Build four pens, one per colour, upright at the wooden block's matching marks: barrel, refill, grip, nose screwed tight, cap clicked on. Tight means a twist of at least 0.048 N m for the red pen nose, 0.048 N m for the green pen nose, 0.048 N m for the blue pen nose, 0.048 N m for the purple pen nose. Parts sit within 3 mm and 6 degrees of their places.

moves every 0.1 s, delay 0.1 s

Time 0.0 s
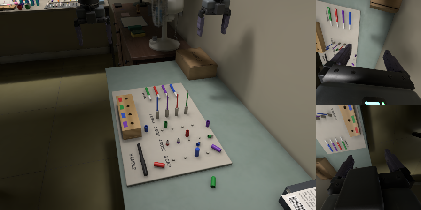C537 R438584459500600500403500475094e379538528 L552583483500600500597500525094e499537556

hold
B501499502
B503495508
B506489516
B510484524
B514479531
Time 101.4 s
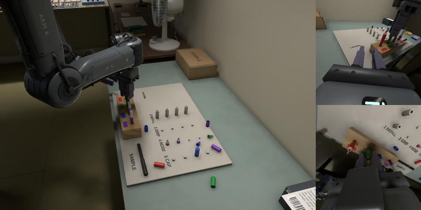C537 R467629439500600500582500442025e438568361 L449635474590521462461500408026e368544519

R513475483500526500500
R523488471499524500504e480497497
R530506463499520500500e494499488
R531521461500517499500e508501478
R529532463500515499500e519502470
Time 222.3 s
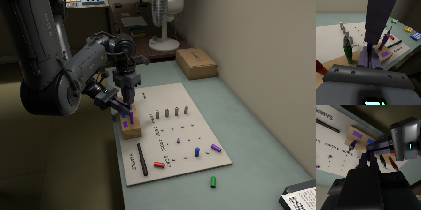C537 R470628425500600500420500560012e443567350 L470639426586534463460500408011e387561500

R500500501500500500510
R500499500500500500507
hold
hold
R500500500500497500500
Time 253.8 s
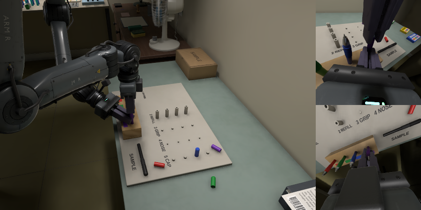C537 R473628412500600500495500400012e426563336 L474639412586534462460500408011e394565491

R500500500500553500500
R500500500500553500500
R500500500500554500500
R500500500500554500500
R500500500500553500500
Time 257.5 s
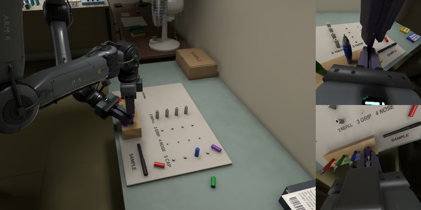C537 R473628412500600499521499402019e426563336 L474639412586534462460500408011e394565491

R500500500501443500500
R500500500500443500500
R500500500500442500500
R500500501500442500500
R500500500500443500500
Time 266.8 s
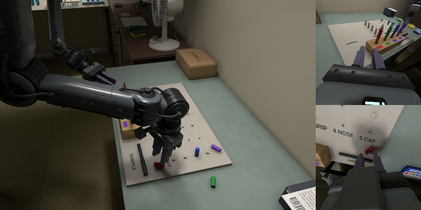C537 R500644372489599501571508430029e420566358 L448634468586534463460500408025e380544530

R502501499495450484500e501485427
R501501500492450485500e509480431
R500501501489451486500e518479440
R500500500486452486500e528480449
R501500499483454487500e532485463
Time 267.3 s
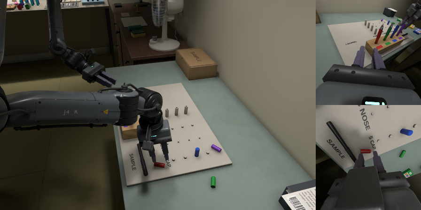C537 R500645372521598495596480520029e423557322 L448634468586534463460500408025e380544530

R500500499480455488500e530491479
R500500500477456488500e532496490
R500500499475459489500
R501502498478468491500
R501505499484479494500
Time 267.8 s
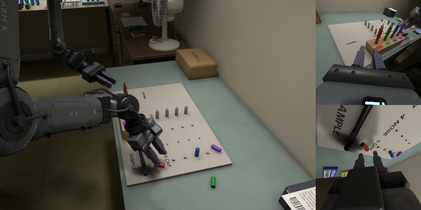C537 R500645372550586489541487590029e441553311 L448634468586534463460500408025e380544530

R499506501491489498500
R499505501497496500500
hold
hold
hold
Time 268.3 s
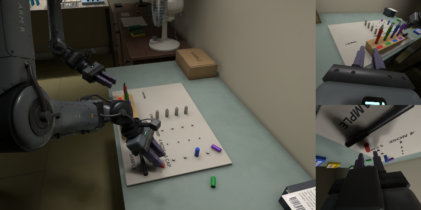C537 R501647372557581488520500598029e445554314 L448634468586534463460500408025e380544530

hold
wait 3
R500503500
R500506500
R500510500
R499512500
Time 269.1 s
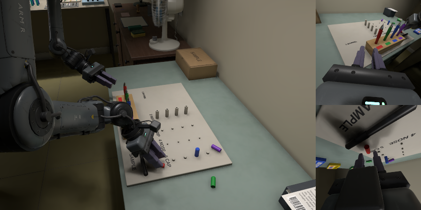C537 R500649372557581488521500598029e445554314 L448634468586534463460500408025e380544530

R499510501
R500506500500500500470
hold
hold
hold
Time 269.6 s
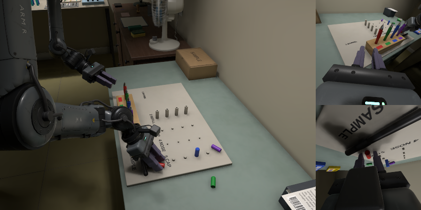C537 R500653372557581488521500598023e444556316 L448634468586534463460500408025e380544530

hold
hold
hold
R500496500
R500489500
R499478501503501500500
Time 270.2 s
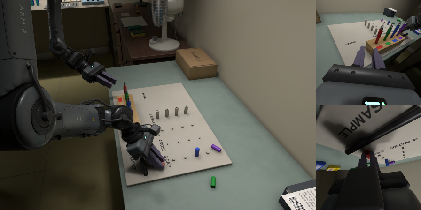C537 R500651372557581488521500598013e445555316 L448634468586534463460500408025e380544530

R498466504507503501500
R494457513513506502500
R490453524519509503500
R485457535524511506500
R482464543528513508500
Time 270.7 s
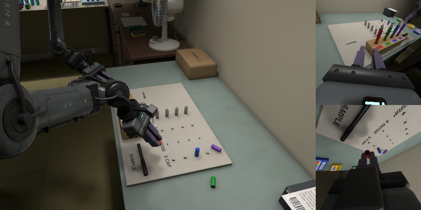C537 R497630380553585502532478592013e443549306 L448634468586534463460500408025e380544530

R480472548529514510500
R478478551528515512500
R477483553527515514500
R476486554527514516500
R475488554526514518500
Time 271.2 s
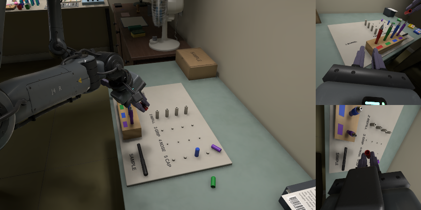C537 R485617407538586534563449559013e436547305 L448634468586534463460500408025e380544530

R475489554525513520500
R475490554524513522500
R475492553523513524500
R476494552522512526500
R477497549521511527500
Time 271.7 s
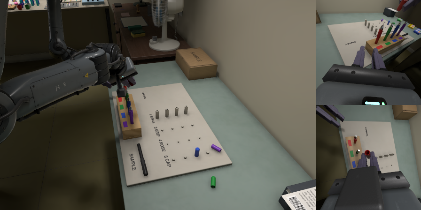C537 R471611436517575564592464517013e427555317 L448634468586534463460500408025e380544530

R481505539518509526500
R487512527515507523500
R493515514509504514500
R498515504503501505500
R500510500
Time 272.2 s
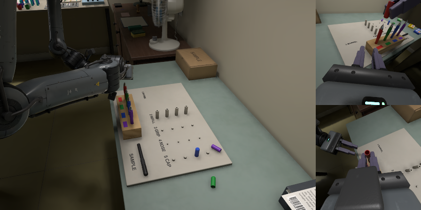C537 R463615451501560580600500499013e425561330 L448634468586534463460500408025e380544530

R500505500
hold
hold
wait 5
R500495500
R501490499499498496500
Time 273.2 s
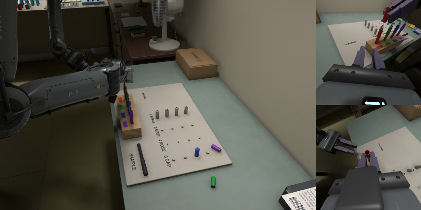C537 R463617451501560580600500499013e426561330 L448634468586534463460500408025e380544530

R506488493496492486500
R511487486494486475500
R517491479492482468500
R520497474490479465500
R523502470488477464500
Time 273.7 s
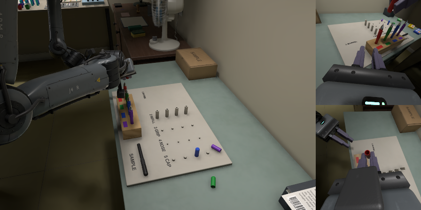C537 R468612446507565576592467520013e430559323 L448634468586534463460500408025e380544530

R525505468487477465500
R525507468486476467500
R524509468484475467500
R525511468483475468500e515486483
R525513467483474470500e514487484
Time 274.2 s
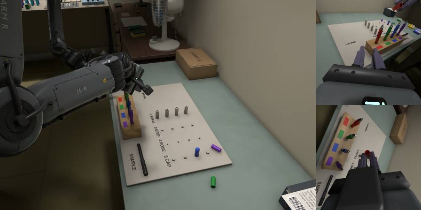C537 R481614428521573565536433565013e443551310 L448634468586534463460500408025e380544530

R524516468482474471500e516488486
R524519469481474472500e516489490
R523524470479473474500e513492495
R520531472479474475500e511498500
R517540477480476478500
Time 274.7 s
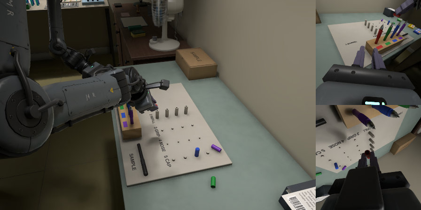C537 R495624411534579551464460584013e451545304 L448634468586534463460500408025e380544530

R513547482482479482500
R508544490487485488500
R503536496492491493500
R501526499496496497500
R499518499499499499500
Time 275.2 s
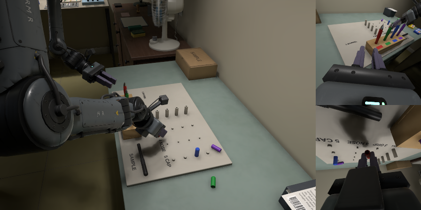C537 R502647402542580542430499572013e454550310 L448634468586534463460500408025e380544530

R500510499
R500504500
R500502500
hold
hold
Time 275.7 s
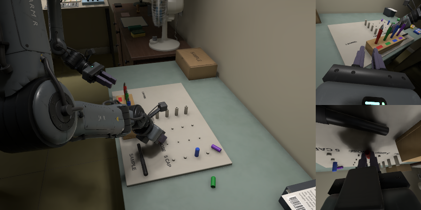C537 R501653402542580542430500571013e454552313 L448634468586534463460500408025e380544530

R500500500500500500512
hold
hold
hold
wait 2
R500498500
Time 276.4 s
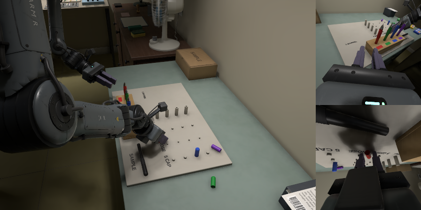C537 R501653402542580542430500571025e454552313 L448634468586534463460500408025e380544530

R500493500
R500491500501507505500
R499492500504518514500
R499494500505530522500
R499497500505539527500
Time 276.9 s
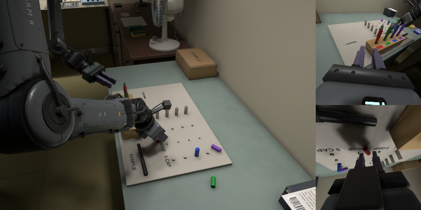C537 R501649402538585537446488583025e454552312 L448634468586534463460500408025e380544530

R500498500504545527500e481516521
R500499500502548526500
R498500500500537519500e485515526
R500500500500517509500e506504508
R501500499500504502500e521495494
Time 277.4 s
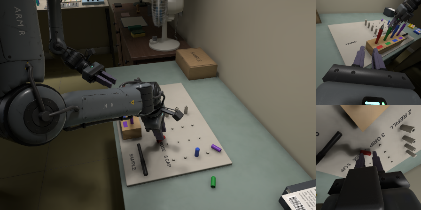C537 R501648403519596519524476594025e445559323 L448634469586534463460500408025e380544530

Re526492490
Re526491491
R499500501500500500504e526491493
R500500500499513506500e512500506
R500499500497534514500
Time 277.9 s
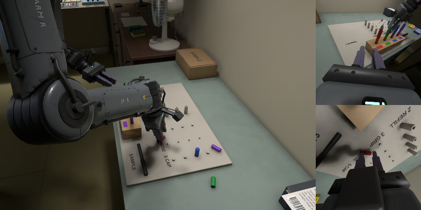C537 R501648402519597518528478593025e458555319 L448634468586534463460500408025e380544530

R499498502495547517500
R499498501492551516500
R498498499489551515500
R497498499487552513500
R497498499484552510500
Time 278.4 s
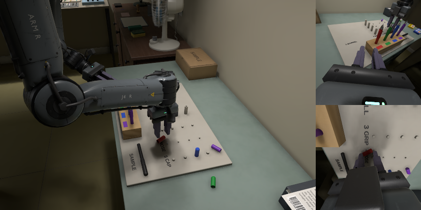C537 R501647402497600496594504535029e447566343 L448634468586534463460500408025e380544530

R498497499481551507500
R499496499479548504500
R498497499478546503500
R498500499480537501500
R499503499485526500500
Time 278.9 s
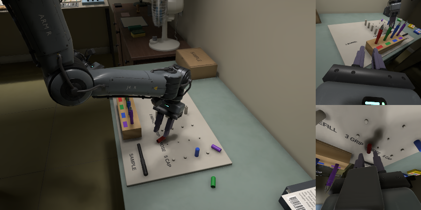C537 R501646402473593474582508443029e447568364 L448634468586534463460500408025e380544530

R499505499491515499500
R499505500
R500503500
hold
hold
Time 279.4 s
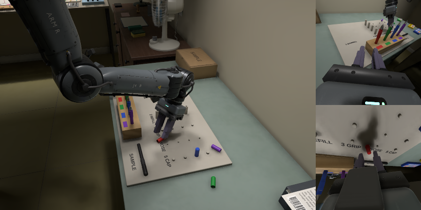C537 R500648401469590469570500429029e451567366 L448634468586534463460500408025e380544530

hold
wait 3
R500503500
R501506499
R501510499
R501512500
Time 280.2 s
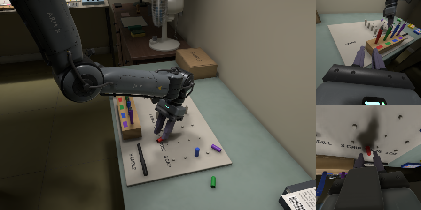C537 R500649401469590469570500429029e452567366 L448634468586534463460500408025e380544530

R500510500
R501506500500500500471
hold
hold
R499500500
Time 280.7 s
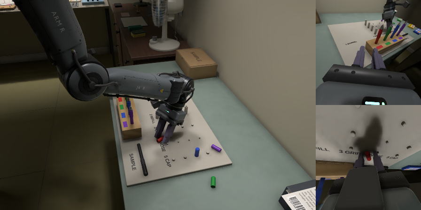C537 R501653401469590469570500429029e454567367 L448634468586534463460500408025e380544530

hold
hold
hold
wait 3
Re505499502
R500498500
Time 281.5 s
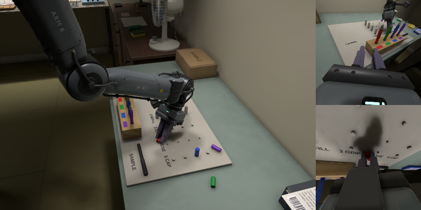C537 R501653401469590469570500429014e454567367 L448634468586534463460500408025e380544530

R501493500
R500483501501501500500
R499471502502500499500
R494467508506500493500e469503500
R487469520514500484500
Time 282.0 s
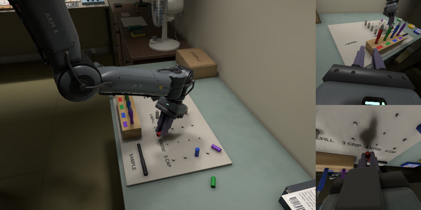C537 R501644402471592472570500429014e450567367 L448634468586534463460500408025e380544530

R480473529520500479500
R476477534521500478500
R477481536520500479500
R479485532517500484500
R481488525514499488500e531488447
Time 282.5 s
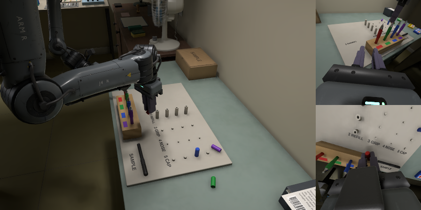C537 R489630418508599506570498429014e434567347 L448634468586534463460500408025e380544530

R483490523513499489500e540485457
R484490522512500489500e547484467
R484489520511500489500e550485481
R485489519511500489500e547488496
R485489519511500489500e543491510
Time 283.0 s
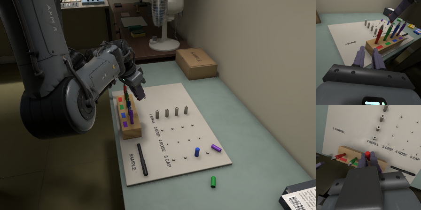C537 R480624431528592528570500429014e457559327 L448634468586534463460500408025e380544530

R485488519511500489500e537496522
R484487520511500488500e521503530
R481485522513500486500e495513532
R479483525515501484500e476517530
R480485525516501482500e462518521
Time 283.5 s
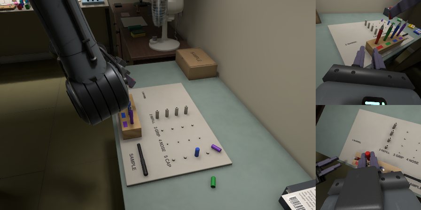C537 R470616443547574548571501429014e470559338 L448635468586534463460500408025e380544530

R482491524518501481500e451515512
R485499518516501484500e453511505
R491508509509500491500e470505501
R498512502
R501508499
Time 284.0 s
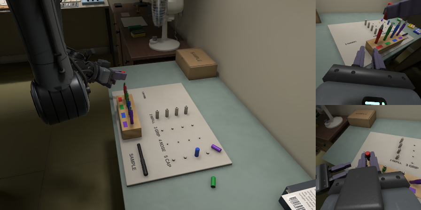C537 R463615452564545563570500429014e450566345 L448634468586534463460500408025e380544530

R500504499
hold
R500501500
hold
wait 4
R500503500
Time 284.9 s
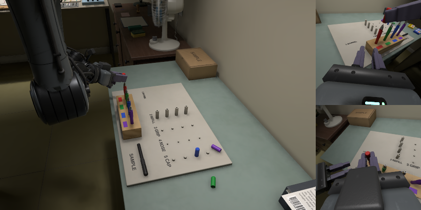C537 R463617452563546563570500429014e449566344 L448634468586534463460500408025e380544530

R500505501
R500506501
R500507501
R500506500
R500504500
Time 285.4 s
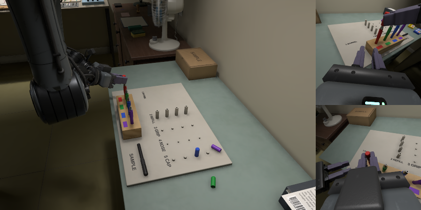C537 R463620452563546563570500429014e449566345 L448634468586534463460500408025e380544530

R501505500
R501506500
R500506500
R500506501
R500506501
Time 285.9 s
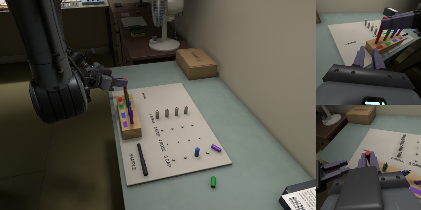C537 R463622452563546563570500429014e448567346 L448634468586534463460500408025e380544530

R501505500
R500507499
R500508499
R500509499
hold
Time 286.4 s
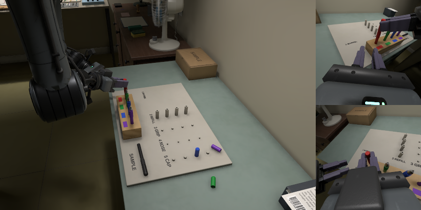C537 R463624453564544563570500429014e447567347 L448635468586534463460500408025e380544530

R500507498
R499505497
R499503497
R499502498
hold
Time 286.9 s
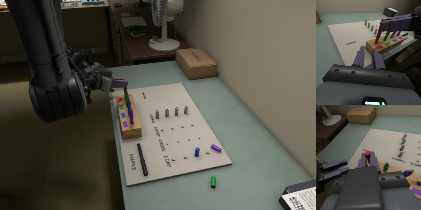C537 R463624453564544563570500429014e447567346 L448635468586534463460500408025e380544530

R500502499
hold
hold
R500500500500500500500
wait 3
R500500500500500500512
hold
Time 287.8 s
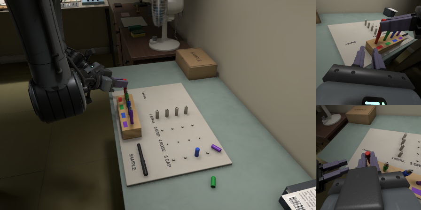C537 R463624452564545563570500429014e447567346 L448634468586534463460500408025e380544530

hold
hold
hold
hold
R500499500
R500496499
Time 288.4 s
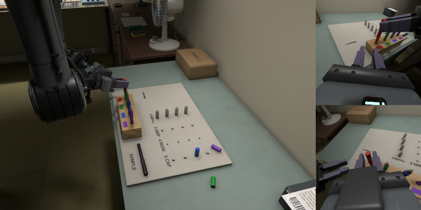C537 R463623452564545563570500429026e447567346 L448634468586534463460500408025e380544530

R500489498
R500477499499500500500
R504473495495500502500
R515480483486501504500
R526493469478501506500e506495482
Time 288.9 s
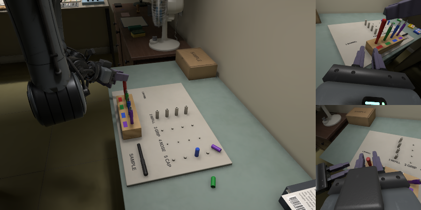C537 R465614450563550560570497429026e449566343 L448634468586534463460500408025e380544530

R533507461475499507500e509493478
R536516457476498508500e517491478
R538519456478499508500e523489478
R537520456480498508504e523486477
R536520456481498509500
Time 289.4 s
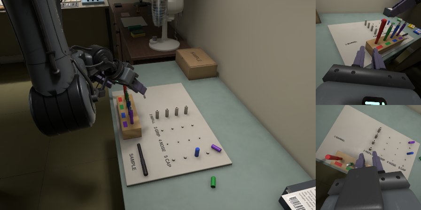C537 R484620428553579532574476437026e457562332 L448634468586534463460500408025e380544530

R536518456481498509500
R535516458482497509500
R534516458482496510500
R533516457483496510500
R534515456483497511500
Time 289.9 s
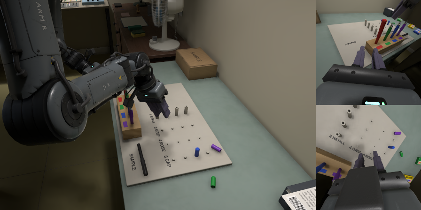C537 R504629404537593503582469451030e455557320 L448634468586534463460500408025e380544530

R536515455483497512500
R537514455483496512500
R537513455483496513500
R537512456483496514500
R536512457483496515500
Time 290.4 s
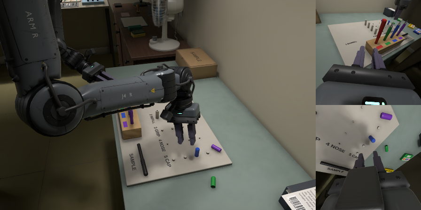C537 R524637379515595473591476467030e449563333 L448634468586534463460500408025e380544530

R535513457483496515500
R531515461484496516500
R526517467485497516500
R516517479489498512500
R506516490493499507500
